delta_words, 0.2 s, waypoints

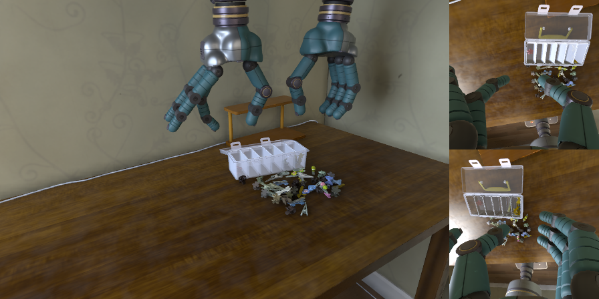R 263 231 852, -13 99 -4, 95 14 27, 75, tips 0 -53 232, 37 50 235, 0 50 235, -37 50 235. L 10 226 753, -2 100 7, 96 0 27, 75, tips 0 53 232, 37 -164 207, 0 -51 234, -37 -164 207. Camera 425, -2 38 92, 100 5 0

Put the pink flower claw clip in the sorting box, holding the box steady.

R right 0 open 1t500500500i500500500m500500500r500500500 L left 1 down 1 away 1 close 1t500500500i500501500m500500500r500501500
